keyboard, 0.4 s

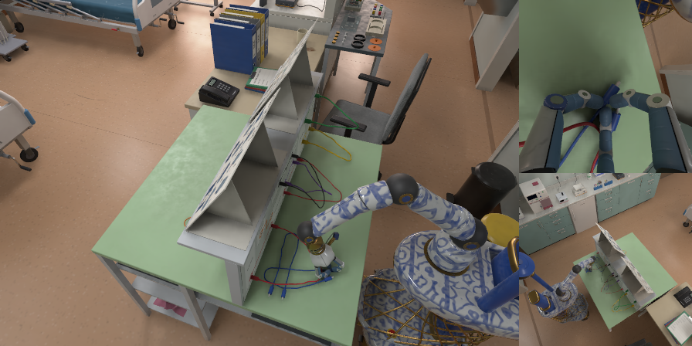R 271 1176 536, 44 89 -14, 17 -23 -96, 10, tips 0 -12 133, 13 8 133, -10 6 134. Base. Camera 1185, 0 75 66, 100 0 0

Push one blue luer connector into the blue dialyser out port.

> r5 x8 thumb 0 3 -2 index -1 0 -3 middle 5 -3 -3
